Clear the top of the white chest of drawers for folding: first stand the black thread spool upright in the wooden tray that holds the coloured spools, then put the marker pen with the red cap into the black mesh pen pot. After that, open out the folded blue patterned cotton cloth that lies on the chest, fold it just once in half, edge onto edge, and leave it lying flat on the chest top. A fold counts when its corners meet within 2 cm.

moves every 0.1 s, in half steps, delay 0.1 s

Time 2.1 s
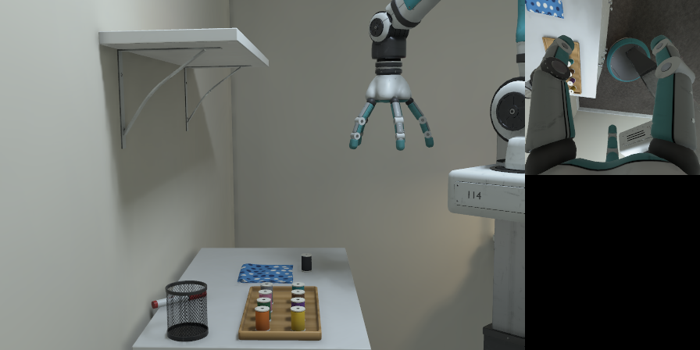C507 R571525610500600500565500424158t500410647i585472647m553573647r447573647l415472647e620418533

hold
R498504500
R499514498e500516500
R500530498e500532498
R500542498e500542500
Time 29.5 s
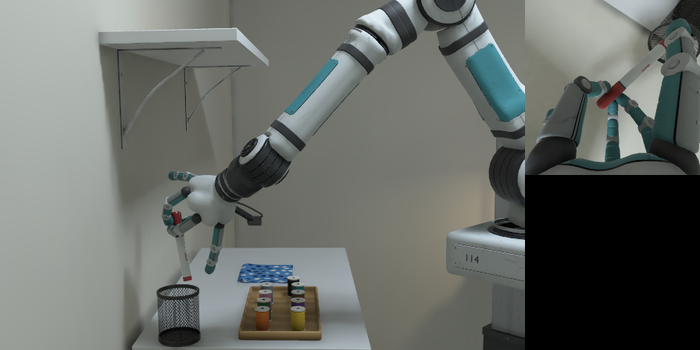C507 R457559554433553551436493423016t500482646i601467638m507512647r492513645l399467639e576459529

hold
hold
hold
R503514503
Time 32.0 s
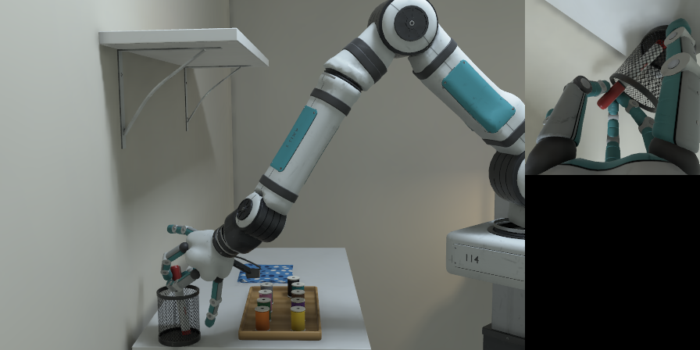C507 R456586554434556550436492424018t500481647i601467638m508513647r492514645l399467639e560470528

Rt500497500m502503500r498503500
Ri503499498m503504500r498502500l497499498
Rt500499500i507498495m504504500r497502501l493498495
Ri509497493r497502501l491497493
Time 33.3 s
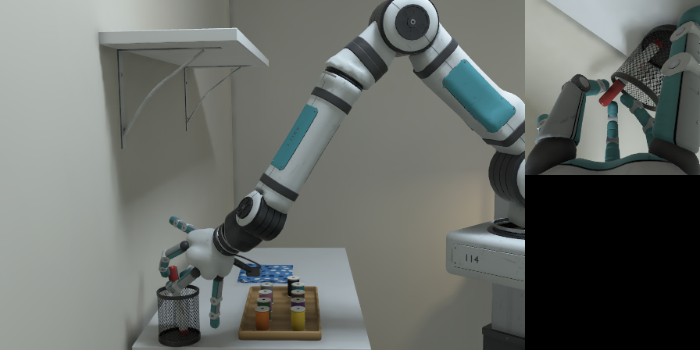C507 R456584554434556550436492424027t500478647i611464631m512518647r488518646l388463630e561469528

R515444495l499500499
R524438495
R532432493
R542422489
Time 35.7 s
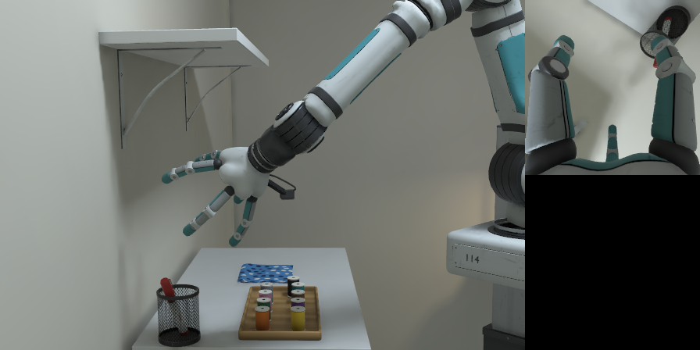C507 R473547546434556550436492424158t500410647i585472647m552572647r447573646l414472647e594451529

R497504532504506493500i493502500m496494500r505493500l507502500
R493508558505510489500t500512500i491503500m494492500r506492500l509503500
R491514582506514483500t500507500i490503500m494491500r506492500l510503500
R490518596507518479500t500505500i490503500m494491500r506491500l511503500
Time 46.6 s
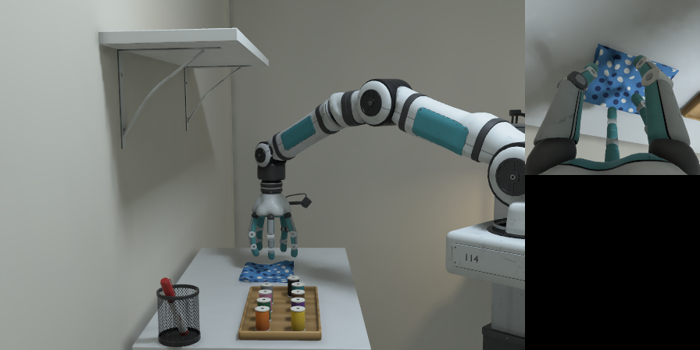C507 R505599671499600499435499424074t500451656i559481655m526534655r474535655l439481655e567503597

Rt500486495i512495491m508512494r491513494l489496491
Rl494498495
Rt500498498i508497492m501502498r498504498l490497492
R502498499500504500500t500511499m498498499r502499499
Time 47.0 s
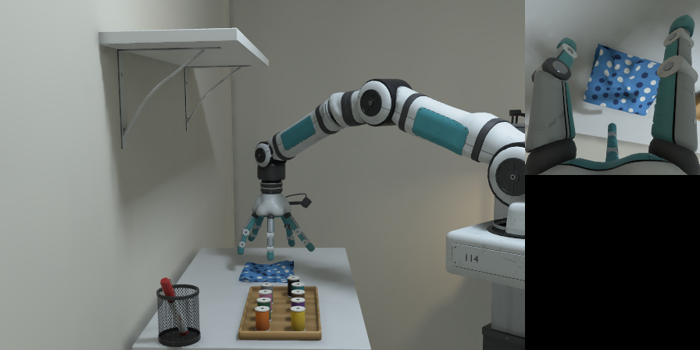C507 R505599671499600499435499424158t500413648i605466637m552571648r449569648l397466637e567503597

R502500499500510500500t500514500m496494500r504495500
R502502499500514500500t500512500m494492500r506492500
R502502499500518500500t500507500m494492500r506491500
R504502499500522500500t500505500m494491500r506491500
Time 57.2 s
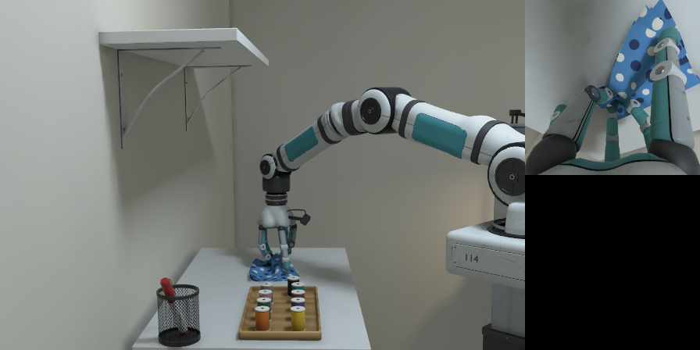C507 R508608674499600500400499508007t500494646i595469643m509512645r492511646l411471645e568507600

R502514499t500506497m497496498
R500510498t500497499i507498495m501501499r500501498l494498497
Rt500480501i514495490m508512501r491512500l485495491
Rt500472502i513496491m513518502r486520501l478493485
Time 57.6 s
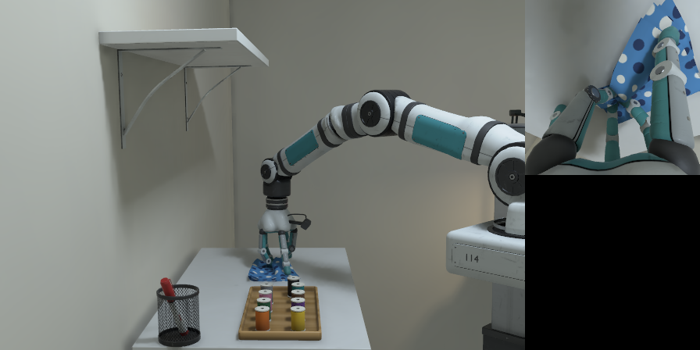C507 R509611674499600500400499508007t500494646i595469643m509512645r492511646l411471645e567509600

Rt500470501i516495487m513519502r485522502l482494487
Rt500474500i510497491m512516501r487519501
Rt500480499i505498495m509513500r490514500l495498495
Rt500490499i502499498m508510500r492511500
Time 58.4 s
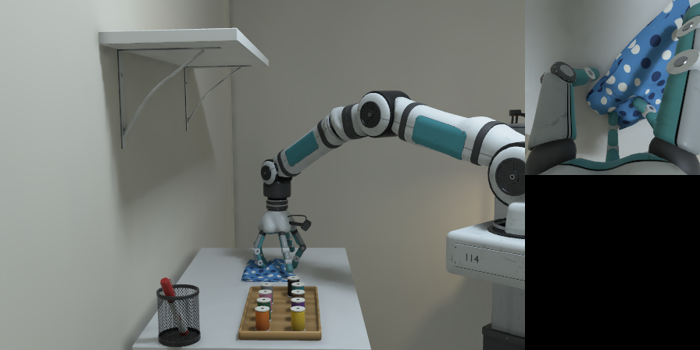C507 R509611674499600500400499508072t500458646i613463629m525536645r474538645l388463629e567509600

Rt500502500m501499502r499498502
Rt500501500m501498502r500497502
Rm500498502r501497502
Rm500498501r501496501
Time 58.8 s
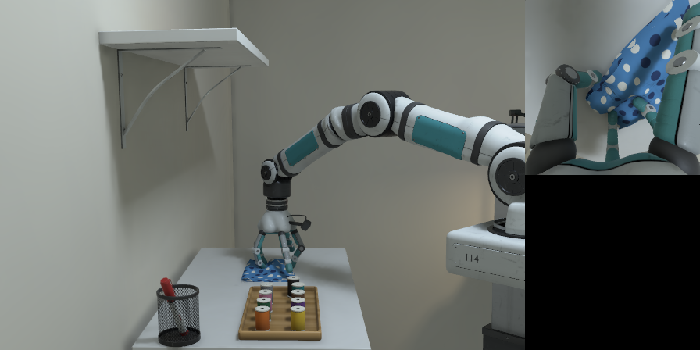C507 R508611674499600500400499508068t500461646i613463629m526535647r474536647l387463629e567509600

Rm499498500
Rm499498500r501496500
Rm499497500r502497500
Rm498497500r502497500
Rr502497500
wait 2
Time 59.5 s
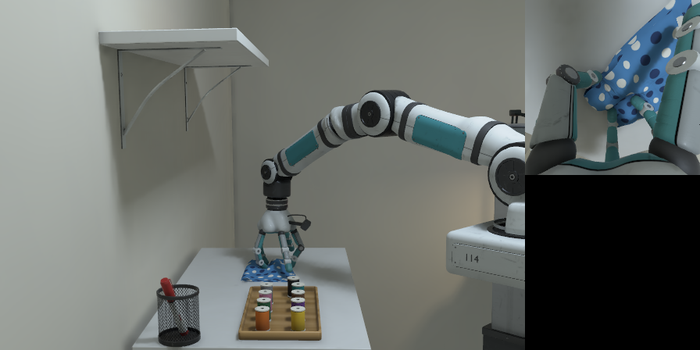C507 R508611674498600500400498508062t500461646i613463629m524531647r476531647l387463629e567509600

Rm499499500r501499499
hold
Rm498500500
Rr500501500
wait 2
Rr500501500
Rr500502500
R503498497m499499500r501500500
R503490497t500504499i499500501m497496499r503497499l501501501
R502480499t500507498i496501504m496494498r504494499l503501503
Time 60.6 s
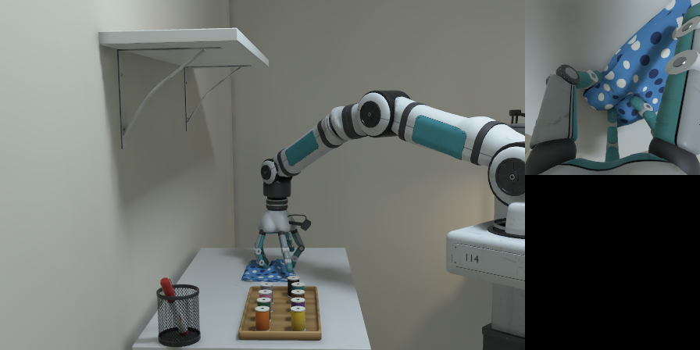C507 R508611674499600500400499508061t500461646i613463629m522531647r477531646l387463629e568509600

R500472498t500508498i493502506m496494498r504494498l505502505
R499474496i493502506m497495499r503495499l506502505
R495482495t500504499i494502505m498496499r503497499l506502505
R495490495t500498502i506498495m501501502r499501502l496499496
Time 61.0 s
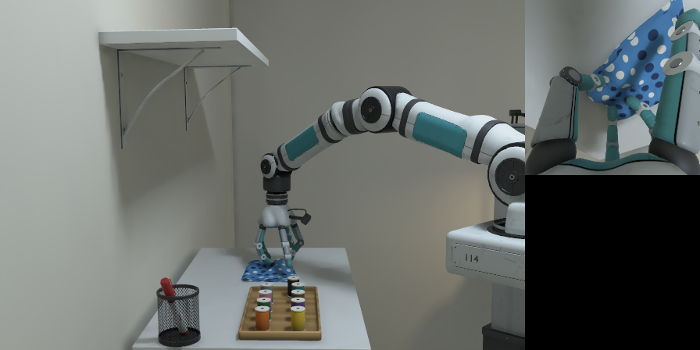C507 R509607674499600500400499508046t500469645i607465634m518525645r481525645l391465633e568506599

Rt500500502m499499502r501500502l494498495
Rt500500502i507498494r501499502
Rt500503501m497497501r502497501
Rt500504500m498497500r502496500
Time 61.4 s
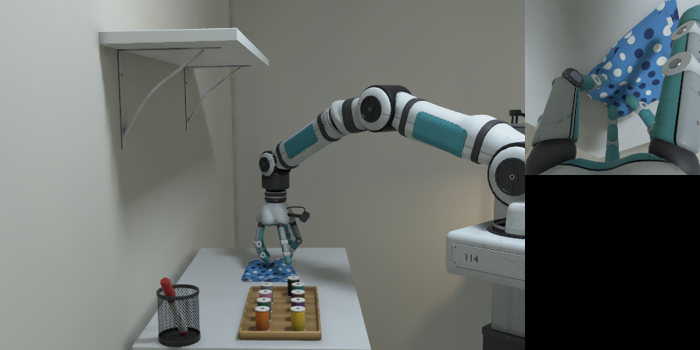C507 R508606674499600500400499508045t500469646i611464631m518524647r482525647l388464630e568506599

Rt500501499m499498499r501498499
R500500498t500501499m499498499r501498499
R497506497m500500499r500500499
R495512497t500498500m502502500r498502500
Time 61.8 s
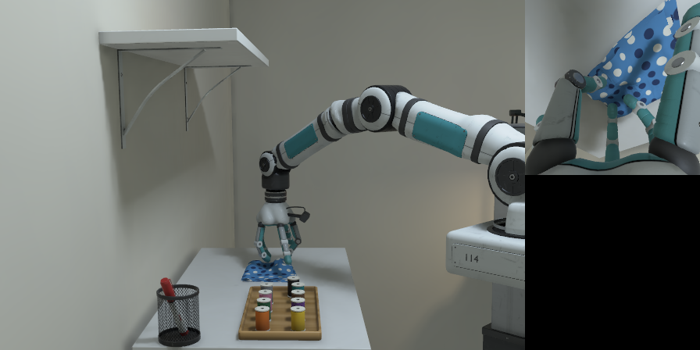C507 R508606674499600500400499508039t500472646i613463629m516522646r484522646l387463629e568506599

R497514497t500497501m503504501r498504501
R499514498m502503501r498503501
R500514498
R500512498
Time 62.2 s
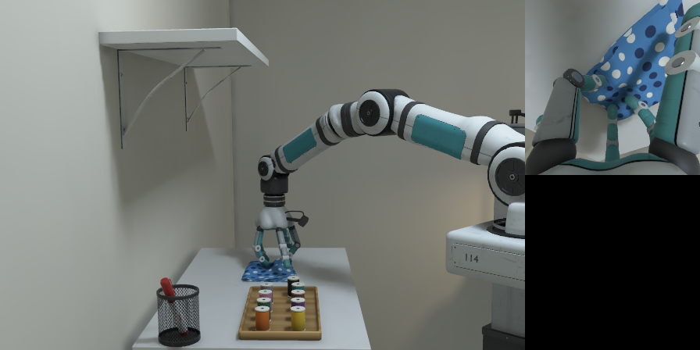C507 R507608674499600500400499508043t500470646i613463629m517524647r483524646l387463629e567509600

R502506499
R500502498t500498500m502502500r498502500
R501500496t500494500m504505500r496505500
R501500496t500489500m507509500r495507500
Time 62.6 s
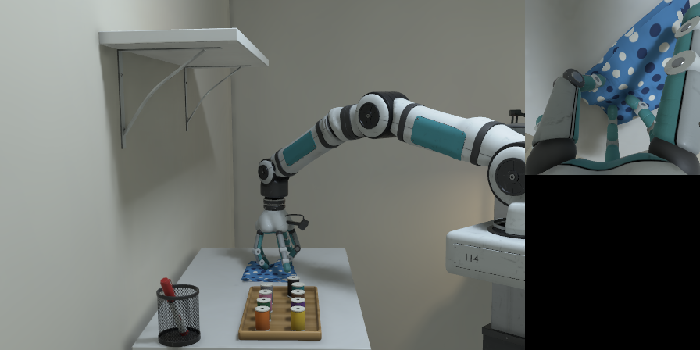C507 R507611674499600500400499508046t500469647i613463629m518525647r482525647l387463629e567510600

Rt500488500m508511500r494509500
Rt500490500m507510499r494508500
Rt500493500r495507500
Rt500495500m503505500
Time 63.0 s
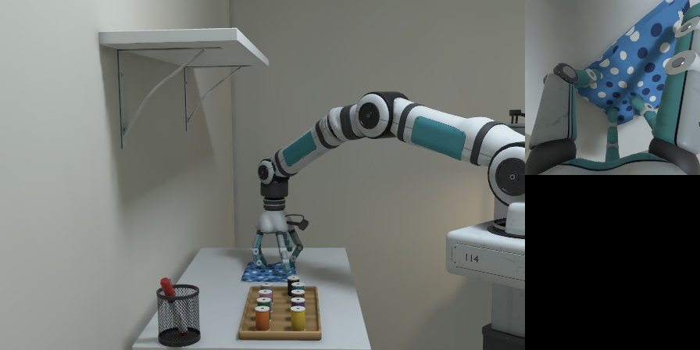C507 R507611674499600500400499508064t500459646i613463629m524533647r477531646l387463629e567510600

Rt500503500i499500500m498497500r502497500l501500501
Rt500509499i497501503m495493500r505493499l505502504
Rt500511498i494502505m494491498r506492498l506502505
Ri494502505l506502505
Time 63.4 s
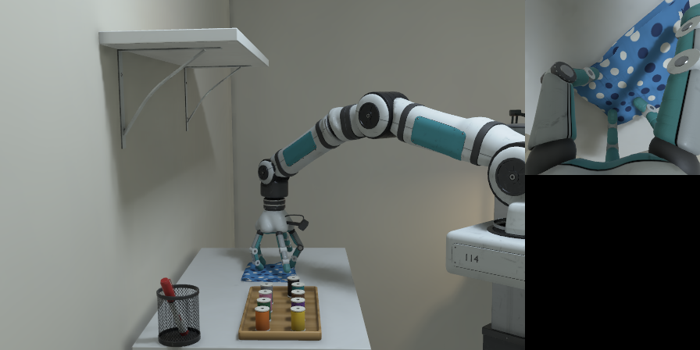C507 R507611674499600500400499508068t500457646i611464630m525535646r476533646l388464630e567510600

Rt500504499i494502505m497495499r503496499l506502505
Rt500501501i494502505m499499501r501499501l506502505
Rt500499501i494502505r500500501l506502504
Rl506502504
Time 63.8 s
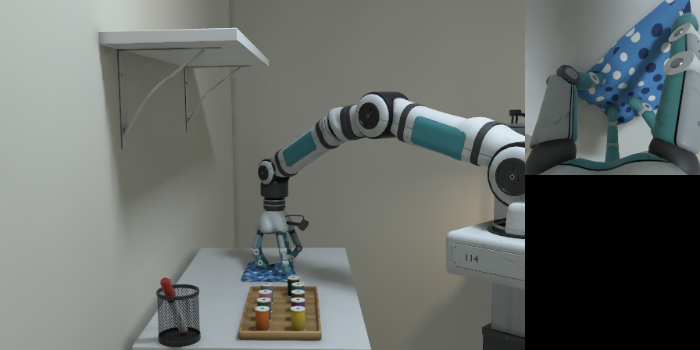C507 R507611674499600500400499508053t500465645i605466636m521528645r481527645l396466636e567510600

Ri500500499r500500501l503501502
Rt500499501i504499497l498499499
Rt500501500m499499500r501499500l496499497
Rt500505499i499500500m497496499r503496499l499500499
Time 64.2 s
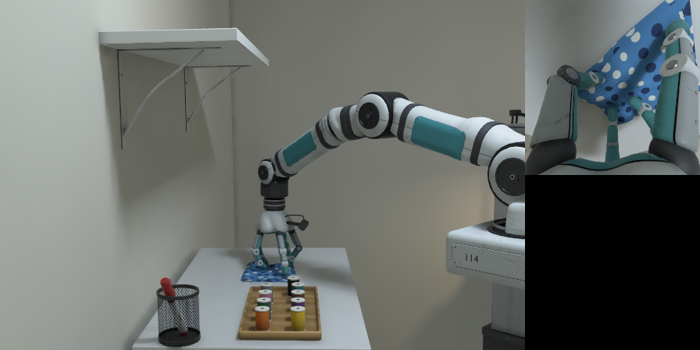C507 R507611674499600500400499508054t500464646i602467638m521529646r480527646l400467639e567510600

Rt500506498m497495499r503495498l505502503
Rt500506499i495502503m497496499l506502504
Rt500504499i494502504m497497499r502497499l506502504
Rt500503500i494502504m498497500r502498500l506502503
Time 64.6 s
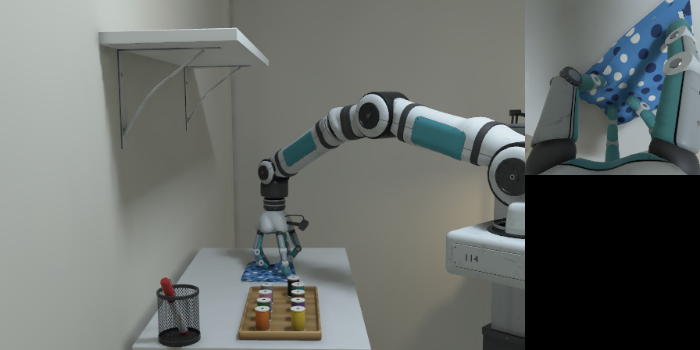C507 R507611674499600500400499508044t500469644i601467638m518525645r483523645l401468640e567510600

Rt500503500i493502504r502498500l506502503
Ri493502504m499498500r502498500l506502503
Rt500503500m498498500r502497500
Rt500503499i495502502m498497499l503501502
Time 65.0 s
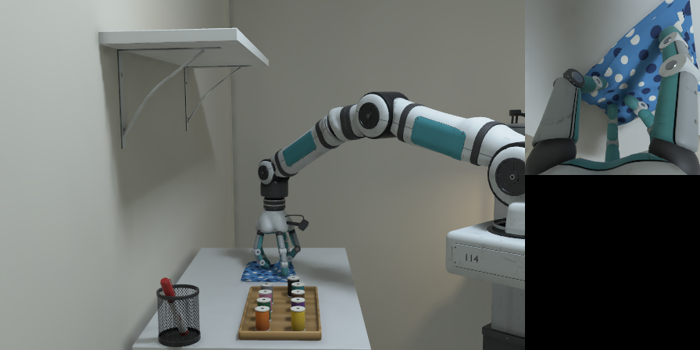C507 R507611674499600500400499508038t500473644i594469643m516522645r485521644l408470643e567510600

hold
Rt500503499m498497499r502497499
hold
R500496498t500501500i501500500m499499500l499500500
R500490498t500498501i508497496m501502501r499502501l492497496
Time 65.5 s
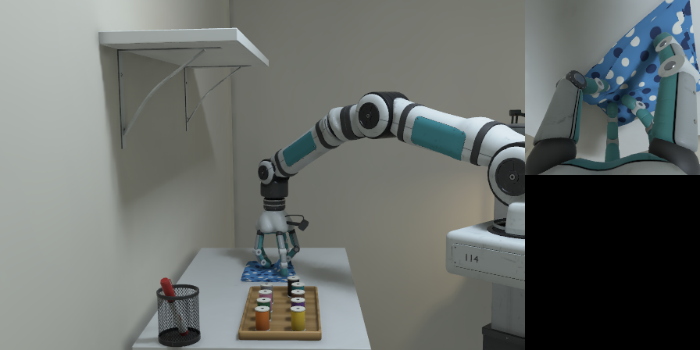C507 R507611674499600500400499508029t500477643i589471645m514519644r488517644l411471645e567510600

R500484498t500494502i515495492m504505502r495506502l484495490
R500486498t500489503i518494489m507509503r492511503l483494488
R503492497t500487502i515495490m508511502r491512502l484495488
R505496497t500486501i510497492m508511501r491512501
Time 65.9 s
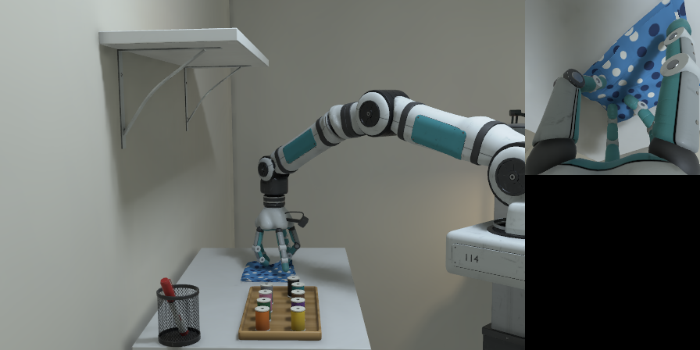C507 R507609674499600500400499508044t500469646i604466636m518524646r483524646l396466636e567509600

R507498497i506498495m506508500
R509498498l497499497
R507498497i503499497
R505498497
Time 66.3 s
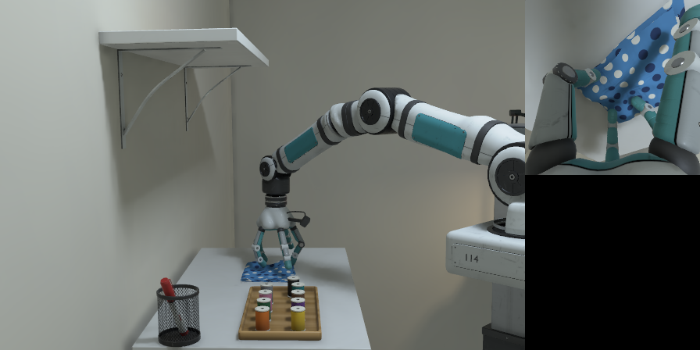C507 R508609674499600500400499508067t500458646i612464630m524533646r476533646l388464630e567507600

hold
hold
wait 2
R499502496
R497506495
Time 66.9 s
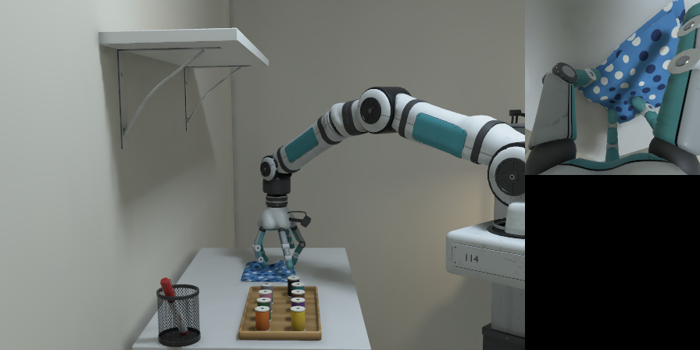C507 R509609673499600500400499508068t500458646i613463629m525534646r475534646l387464629e568507600

R497508495
R499506496
hold
hold
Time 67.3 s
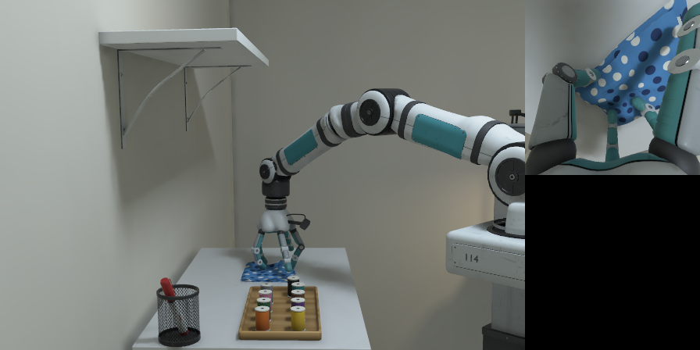C507 R508611673499600500400499508068t500458646i613463629m525534646r475534646l387464629e567508600

hold
R499500498t500502500m499499500r501499500
Ri498501502l501500501
R497500497i496501504r501498500l502500502
R496498499t500501500m499498500r501498500
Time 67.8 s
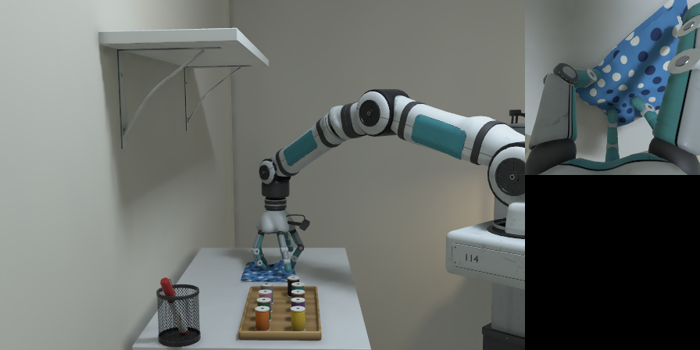C507 R508611673499600500400499508066t500459646i612464630m524533646r476533646l388464629e567508600

Rt500501500i496501503r501498500l503501503
R498498500i499501501m499499500l504502504
R497498497t500501500m499499500r501499500l505502504
R497498497t500501500i498501502r501499500
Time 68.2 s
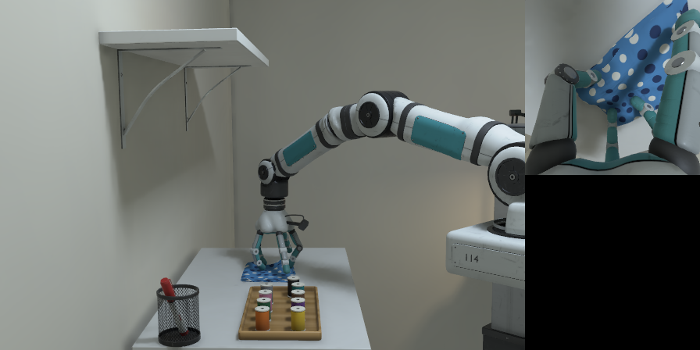C507 R507611673499600500400499508062t500460646i608465633m523532646r477531646l391465632e567509600

Ri497501502m499499500l503501502
Rt500501500i498500501r501499500
R500498498t500501500m499499500
Ri499500500
Rt500503500i499500501m498498500r502498500
Rt500504499i496501503m498497499r503497499l503501503
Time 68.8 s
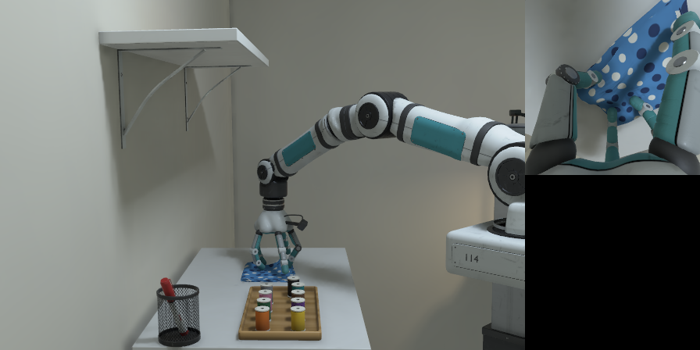C507 R506611673499600500400499508059t500462646i606465634m522530646r478530646l395466635e566510600

R499500498t500504499i496501503m498497499l504501503
Rt500504499i494502504m498497499r502497499l506502504
R499500498i494502504l505502504
Ri495502504m498498500r501498500l505502503
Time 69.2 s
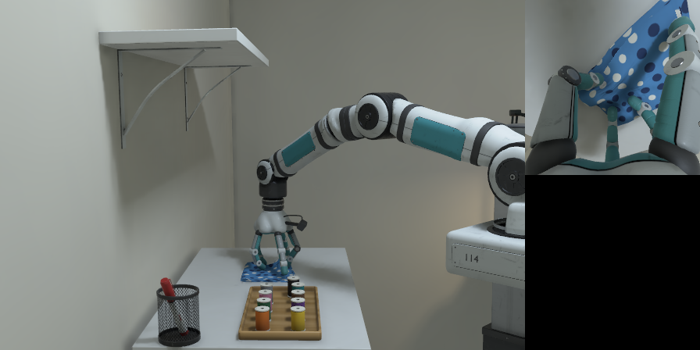C507 R506611673499600500400499508052t500466645i602467637m520527645r480527645l398467638e566510600

R499498498t500502500i495502503l504501503
R499498498r502499500l503501501
R499500498m499499500r502499500l502500501
Rt500502500m499498500r502498500
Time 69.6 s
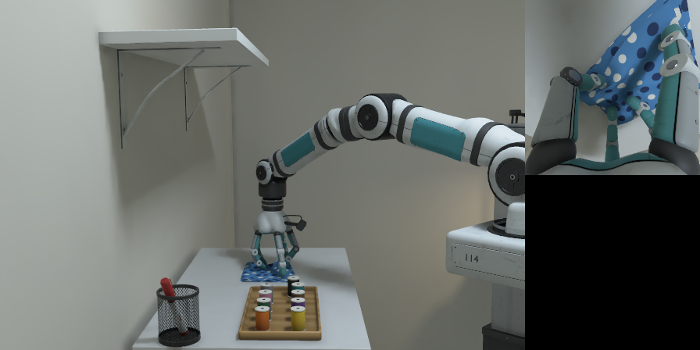C507 R506611673499600500400499508047t500468645i596469641m519526645r481525645l403469641e566511600

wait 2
Rt500502500m499498500r501499500
Rm498498500r501499500
hold
Rt500499500i504499498m500501500r500501500l497499498
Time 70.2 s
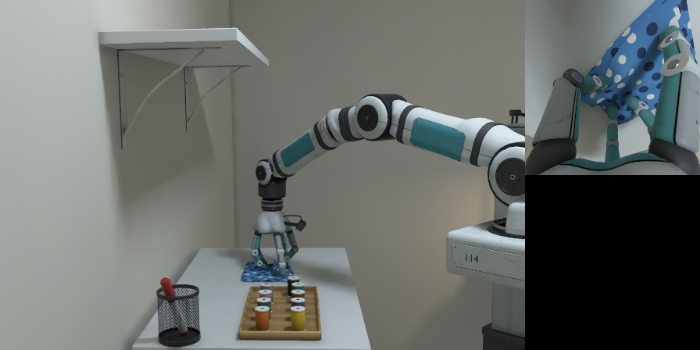C507 R505611673499600500400499508042t500471645i595469642m517523645r483523645l404469642e566511600

Rt500494501i510497494m503505501r497504501l489497493
Rt500491501i513496491m505508501r495507501l485496490
Rt500492501i512496491m505508501r495507501l487496490
Rt500493501i510497492m505507501r495507501l492497493
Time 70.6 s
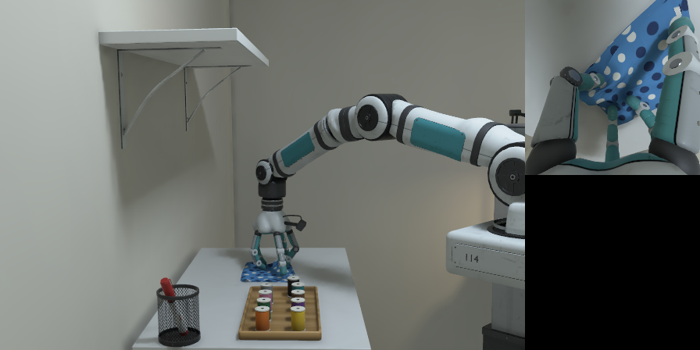C507 R505611673499600500400499508051t500465646i605466636m519527646r481527646l393465634e566511600

Rm504505501r496506501
Rt500496501i503499497r496505501
Rm503503501
Rr498502501
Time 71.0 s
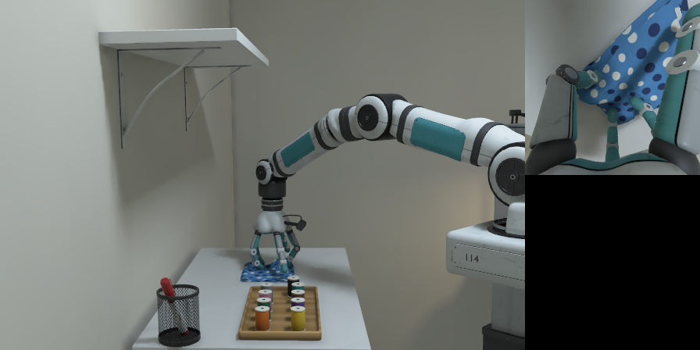C507 R505611673499600500400499508061t500461646i612464630m523531646r477531646l388463630e566511600

R500498498t500501500i499500500m500499500r500499500
R500486498t500501500i500500501m500499500r500499500
R502474499500498500500t500498500m501501500r499502500
R504474501500492500500t500496500i501500499m502503500r498503500
